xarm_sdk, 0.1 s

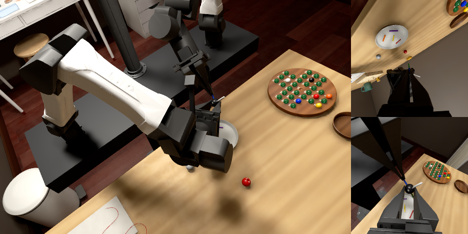R 336 47 949, -35 78 -52, 88 47 11, 22. L 299 66 953, 83 -17 -54, 40 84 36, 3. Camera 629 -208 1429, -55 26 -79, 60 78 -17
right.set_servo_cartesian([336.3, 46.7, 948.8, 168.3, -57.9, 128.2])
right.set_gripper_position(248)
left.set_servo_cartesian([299.3, 66.2, 953.4, 146.1, 49.6, 127.3])
left.set_gripper_position(33)

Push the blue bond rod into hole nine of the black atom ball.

right.set_servo_cartesian([336.2, 46.6, 948.9, 168.3, -58.0, 128.1])
right.set_gripper_position(135)
left.set_servo_cartesian([301.3, 64.6, 953.8, 146.0, 49.3, 128.1])
left.set_gripper_position(0)
